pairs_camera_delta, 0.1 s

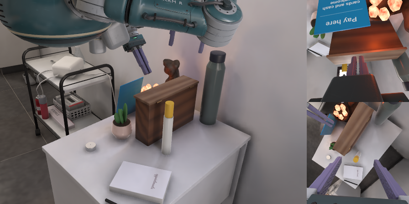R 98 -171 829, -12 78 61, 95 27 -16, 80. L -24 -116 1036, 43 90 -3, 71 -32 62, 5. Camera 622, 4 -88 -48

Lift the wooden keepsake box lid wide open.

R: position x=+0 y=+0 z=+0 | L: position x=-1 y=+5 z=+3 rotation rx=-2.8 ry=-0.3 rz=-1.5 grip=-4
